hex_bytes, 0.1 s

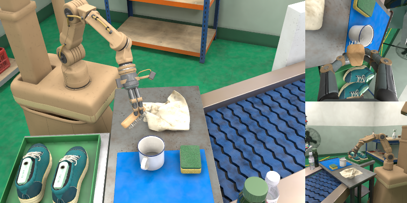R -76 719 789, 20 78 -60, 25 -63 -74, 31, tips 0 -23 122, 10 22 123, -10 22 123. Camera 1586, -2 65 76, 100 3 0

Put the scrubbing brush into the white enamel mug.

81E88581D79D8899AED86800800800800800800800800800
